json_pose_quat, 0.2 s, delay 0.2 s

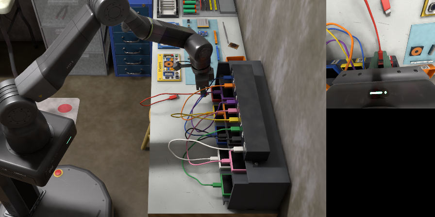R 581 406 60, 13 4 -99, -31 95 0, 12. Camera 757 -610 1158, -21 62 -76, 95 32 0
{"arm": {"position": [0.581, 0.406, 0.060], "rotation": [0.070, -0.158, 0.985, 0.010], "gripper": 0.012}}

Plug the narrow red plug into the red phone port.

{"arm": {"position": [0.588, 0.409, 0.061], "gripper": 0.000}}
